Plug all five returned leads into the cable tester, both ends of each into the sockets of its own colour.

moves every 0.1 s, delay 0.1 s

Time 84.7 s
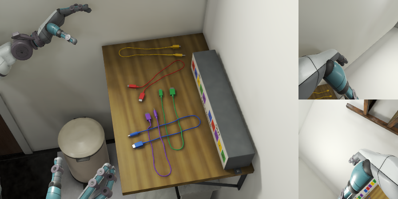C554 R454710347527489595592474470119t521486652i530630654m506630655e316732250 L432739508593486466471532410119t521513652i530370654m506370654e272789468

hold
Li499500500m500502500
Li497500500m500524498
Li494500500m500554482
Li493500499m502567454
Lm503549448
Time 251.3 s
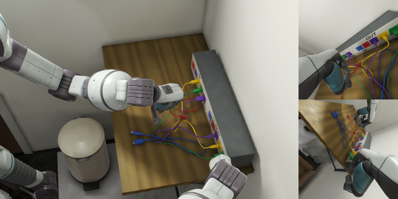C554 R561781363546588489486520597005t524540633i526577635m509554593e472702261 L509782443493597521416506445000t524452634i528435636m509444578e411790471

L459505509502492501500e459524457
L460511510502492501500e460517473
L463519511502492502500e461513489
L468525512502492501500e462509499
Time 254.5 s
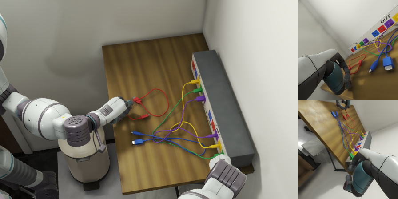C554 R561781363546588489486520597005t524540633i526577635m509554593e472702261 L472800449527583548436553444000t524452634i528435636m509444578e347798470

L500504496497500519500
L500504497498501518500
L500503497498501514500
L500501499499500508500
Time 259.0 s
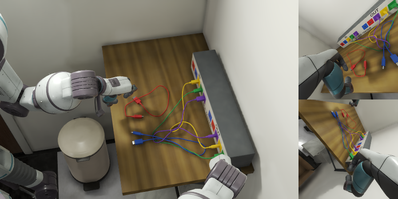C554 R561781363546588489486519597005t524540633i526577635m509554593e472702261 L468786454493597524414507449011t524464634i526419635m509446593e365800466

R483498513501502503500 L513497517499502501500
R474498521502502505500 L520496526498503501500
R468499525502503507500i500501500 L524496532498504502500
R464498529502503508500 L528494536498504502500
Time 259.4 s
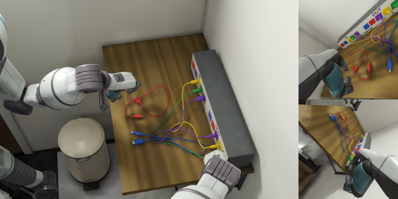C554 R555780368542590489487517598007t524538633i526578635m509554593e472702262 L473785460493597523413505451011t524464634i526419635m509446593e369799469

R463498531502503508500e506499507 L529494538498505502500e524492524
R463499532503503508500e507500509 L529494538498505502500e524491525
R463500533503504508500e507503510 L529493538499505502500e523490523
R463502533503504509500e507506512 L526494534499504502500
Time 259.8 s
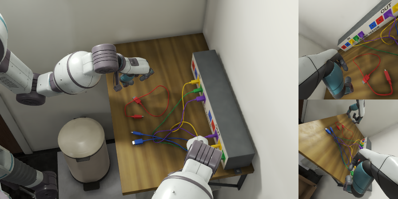C554 R540780381532594491490513599007t524538633i526578635m509554593e475703264 L485782475490597521410500457011t524464634i526419635m509446593e380796478

R464502533503503509500e508507513 L522495529499503501500
R464504534503503508500e508509514 L516497522499503501500
R465504534504504508500e508511515 L511497515
R466504535504504508500e508511517 L506497508
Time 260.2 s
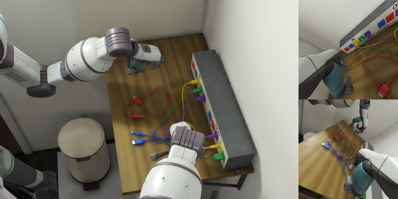C554 R524781395520598494494508600007t524538633i526578635m509554593e478706270 L495781487488597520408496462011t524464634i526419635m509446593e388793484

R467506535504503508500e509513519
R468507537504503507500e509515521
R469509537504504508500e508517523
R471509538504504508500e507517524
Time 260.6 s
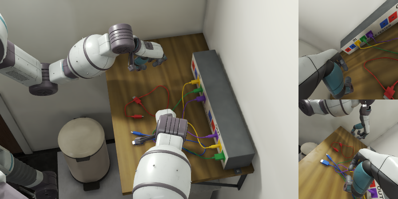C554 R510783411509600498499502600007t524538633i526578635m509554593e482711278 L496780489488597520407497462011t524464634i526419635m509446593e389792485

R471511538504503507500e506519525
R472513539504502506500e506521527
R474513539503502504500e506521529
R478512535e506518529
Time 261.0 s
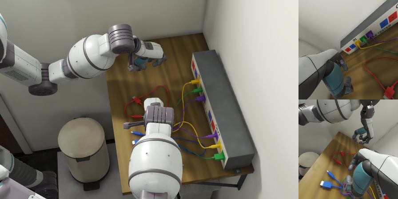C554 R498788428499600503504497600007t524538633i526578635m509554593e485718289 L496780489488597520407497462011t524464634i526419635m509446593e389792485

R481511530e504515526
R486509523501500500500e503511520
R490506517
R494505508
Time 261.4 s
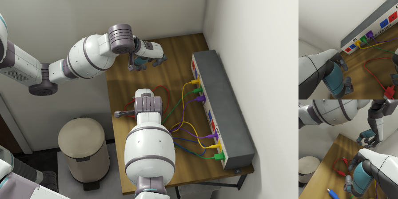C554 R490792441497600505505496600007t524538633i526578635m509554593e488725300 L496780489489597520407497462011t524464634i526419635m509446593e389792485

hold
hold
hold
R501507501
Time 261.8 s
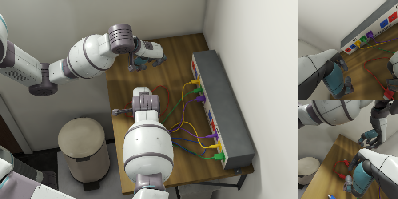C554 R489794443497600505505495600007t524538633i526578635m509554593e488726302 L496780489488597520407497462011t524464634i526419635m509446593e389792485

R501515502499499500500
R501519501
R501517501499499500500
R501515500500499500500
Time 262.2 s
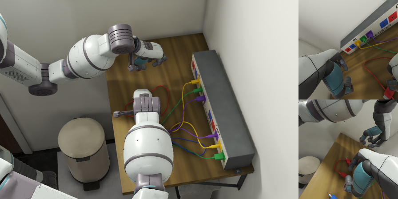C554 R489798444497600504504496600007t524538633i526578635m509554593e487728303 L496780489488597520407497462011t524464634i526419635m509446593e389792485

R500513500
R500510499
R500507500
hold
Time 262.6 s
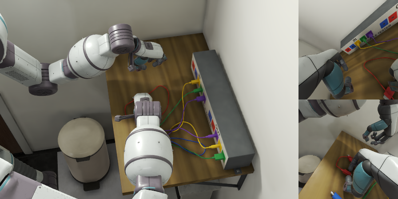C554 R489804443497600504503496600007t524538633i526578635m509554593e486731304 L496780489488597520407497462011t524464634i526419635m509446593e389792485

hold
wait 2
Rt500503500i500497500
Rt500505500i500495500
hold
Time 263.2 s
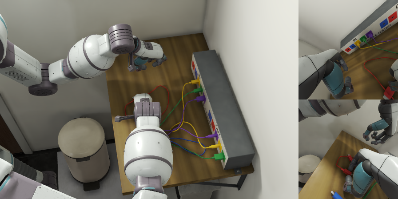C554 R489804443497600504503496600006t524539633i526577635m509554593e486731304 L496780489488597520407497462011t524464634i526419635m509446593e389792485

Ri501495500
Rt500502500i501495500
Rt500502500
Rt500499500i500499500
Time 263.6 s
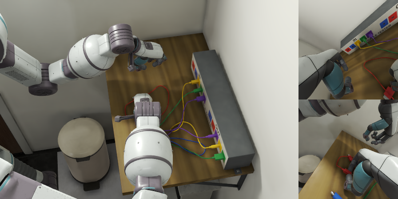C554 R489804444497600504503496600000t524543633i527571635m509554593e486731304 L496780489488597520407497462011t524464634i526419635m509446593e389792485

Rt501503498i501496498m500500497
Rt501508496i501492495m500499496
Rt501509496i501491495
Rt501510496i501491496m500500496
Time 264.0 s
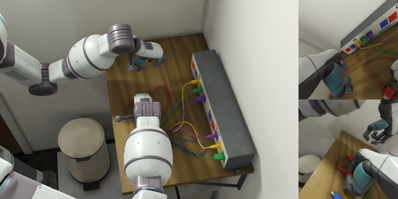C554 R489805444497600504503496600000t524544632i527570634m509554590e486731304 L496780489488597520407497462011t524464634i526419635m509446593e389792485

Rm500500496
Rm500500496
Rm500500496
hold
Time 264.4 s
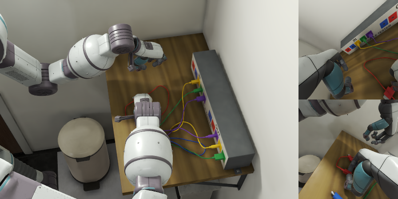C554 R489805443497600504503496600000t524544632i527570635m509553586e486731304 L496780489488597520407497462011t524464634i526419635m509446593e389792485

Rm500500496
R500497500
R501489499m500501497
R502480499
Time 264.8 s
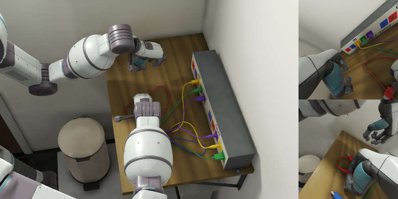C554 R489804443497600504503496600000t524544632i527570635m509554581e486731304 L496780489488597520407497462011t524464634i526419635m509446593e389792485

R503474498502500500500
R504474496507499500500m500501499e499489484
R506478494514498500500e492496473
R507482494519498500500e486503467
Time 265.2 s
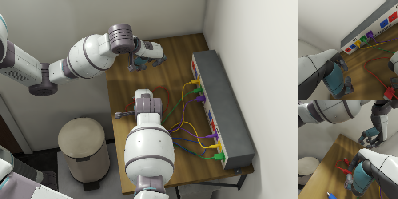C554 R491793443497599511503489599000t524544632i527570635m509555579e486727297 L496780489488597520407497462011t524464634i526419635m509446593e389792485

R507485493521498501500
R509486493522497501500
R511487493521498501500
R511490493520498501500
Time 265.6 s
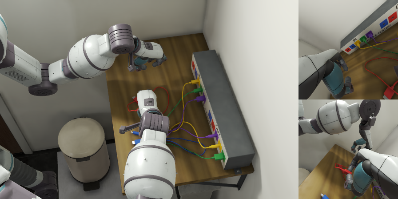C554 R494787441497593535499464593000t524544632i527570635m509555579e480728287 L496780489489597520407497462011t524464634i526419635m509446593e389792485

R512491492520498501500
R512491492520498501500e461551488
R514492491521498501500e460551495
R515492491522498501500e458553503
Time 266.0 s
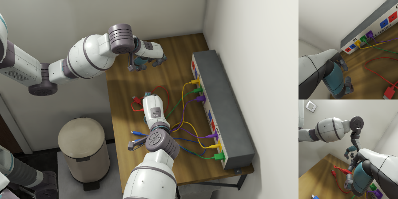C554 R499781438495578562496438578000t524544632i527570635m509555579e464748280 L496780489488597520407497462011t524464634i526419635m509446593e389792485

R516495490522498502500e455556511
R515496491522498502500e456556521
R515496491521498502500e462548525
R512498492518499502500e468540528
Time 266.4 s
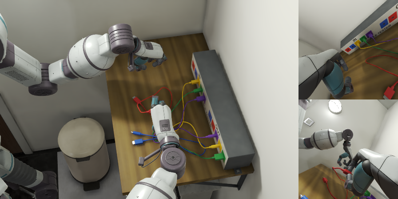C554 R504778435492559580495419559000t524544632i527570635m509555579e451764284 L496780489489597520407497462011t524464634i526419635m509446593e389792485

R510498494514499502500e476530525
R507500496510499502500e483522521
Re491512512
R501501500502500500500
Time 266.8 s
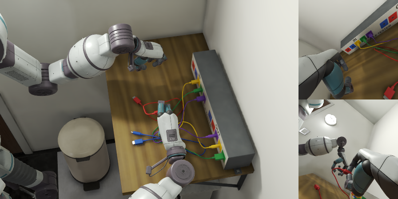C554 R508776433489541591496409541000t524544632i527570635m509555579e442777294 L496780489488597520407497462011t524464634i526419635m509446593e389792485

hold
hold
hold
L500500499499501500500t500499500i500501500
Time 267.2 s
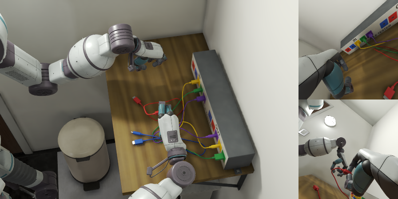C554 R509776433489539591496408539000t524544632i527570635m509555579e440778296 L496780489488597520407497462011t524464634i526419635m509446593e389792485

L499499496498505501500
L498498491497509503500
L497497486496514504500
L497496482494518504500
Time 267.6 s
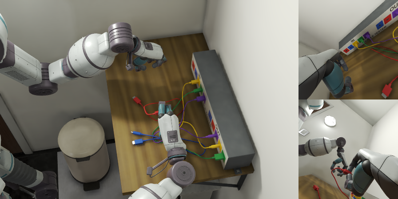C554 R509776433489539591496408539000t524544632i527570635m509555579e441778296 L496779486488598518405493471010t524463634i526420635m509446593e390791486

L497495480492520503500
L496495478490521501500
L496495476489521498500
L496495476488520496500
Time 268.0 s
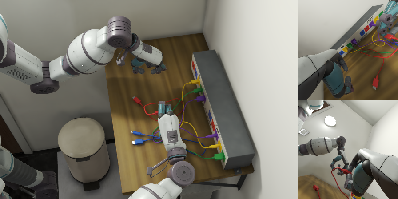C554 R509776433489539591496408539000t524544632i527570635m509555579e441778296 L494778477489599511401489501010t524463634i526420635m509446593e389791487

L497495476489519493500
L497496477489519490500
L497497477490518487500
Rt503509496i502490494 L497497477491516485500
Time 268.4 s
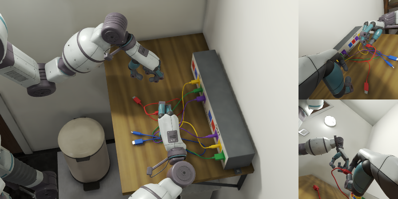C554 R509776433489539591496408539000t524544632i527570635m509555579e440778296 L493776468499600499403499526010t524463634i526420635m509446593e385793485

L498497478493515483500e473509483
L499497479495515482500e473508483
L499498480496514481500
L500498480497513481500
